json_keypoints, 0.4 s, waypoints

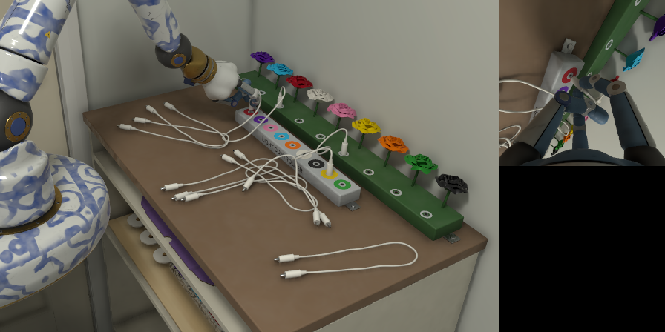R 634 169 913, 76 3 -64, 64 -3 76, 17, tips 0 28 101, 10 -2 142, -11 -1 143. Base. Camera -67 -922 1585, 45 70 -55, 85 -52 4
{"arm": {"points": [542.7, 166.1, 990.0, 622.5, 169.7, 898.6, 646.2, 168.6, 926.7], "thumb": [0.0, 28.0, 101.2], "index": [9.9, -1.8, 142.5], "middle": [-11.1, -0.6, 143.0]}, "base": [0.0, 0.0, 0.000]}

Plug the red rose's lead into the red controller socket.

{"arm": {"points": [540.9, 165.9, 981.4, 621.9, 169.6, 891.3, 643.2, 168.6, 916.6], "thumb": [0.0, 27.8, 101.7], "index": [-8.1, -2.9, 132.4], "middle": [7.7, -2.8, 132.4]}, "base": [-0.1, 0.1, 0.000]}
